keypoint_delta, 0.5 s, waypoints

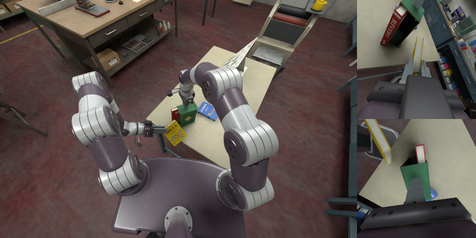R 42 650 472, 1 100 -1, -36 1 93, 0. L -84 699 342, 89 42 19, 41 -52 -75, 20. Base. Camera 1626, 0 86 51, 100 0 0

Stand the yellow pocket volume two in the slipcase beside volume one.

R500506500500500500500500500 L462447527457565527475527505 B500500500
